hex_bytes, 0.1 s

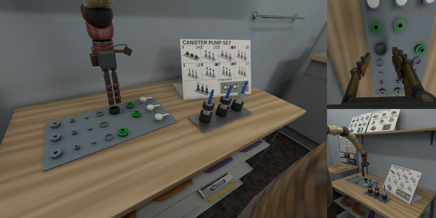R -189 306 516, 1 100 0, 49 -1 -87, 59. Base. Camera 397, 3 57 82, 100 -6 0

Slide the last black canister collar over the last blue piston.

7FC8038588008008008C9800800800
